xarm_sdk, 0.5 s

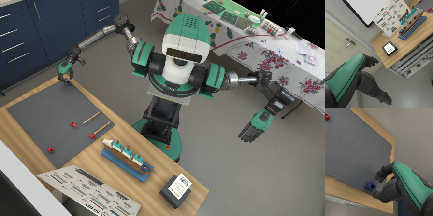R 117 -681 56, 1 -1 -100, 86 -51 2, 28, tips 14 25 125, 24 68 125, 7 67 125, -10 40 66, -21 39 60. L 297 411 364, 0 0 -100, -87 49 0, 96, tips 15 12 123, 21 -106 124, 4 -106 125, -13 -107 122, -28 -104 102. Base. Camera 894 -8 1146, -59 -1 -81, -25 95 17
right.set_servo_cartesian([116.9, -680.7, 55.9, 178.9, 0.2, 59.6])
right.set_gripper_position(244)
right.move_thumb(14.5, 25.2, 124.7)
right.move_index(24.2, 68.2, 125.0)
right.move_middle(6.6, 67.4, 124.9)
right.move_ring(-10.2, 40.3, 65.8)
right.move_little(-21.1, 39.3, 59.7)
left.set_servo_cartesian([296.7, 411.4, 364.0, 179.7, 0.1, -119.5])
left.set_gripper_position(850)
left.move_thumb(15.0, 12.0, 123.1)
left.move_index(21.1, -105.7, 124.2)
left.move_middle(4.0, -106.2, 125.3)
left.move_ring(-12.5, -106.9, 121.5)
left.move_little(-28.1, -104.4, 102.2)
base.move(0.0, 0.0, 0.0)

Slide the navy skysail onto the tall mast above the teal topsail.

right.set_servo_cartesian([117.5, -675.9, 36.3, 180.0, -0.2, 58.9])
right.set_gripper_position(249)
right.move_thumb(14.6, 25.1, 124.8)
right.move_index(24.2, 68.7, 125.4)
right.move_middle(6.6, 67.3, 124.9)
right.move_ring(-10.2, 40.3, 65.4)
right.move_little(-20.8, 39.3, 59.8)
left.set_servo_cartesian([297.0, 411.7, 363.8, 179.7, 0.1, -119.5])
base.move(0.1, 0.0, 0.0)
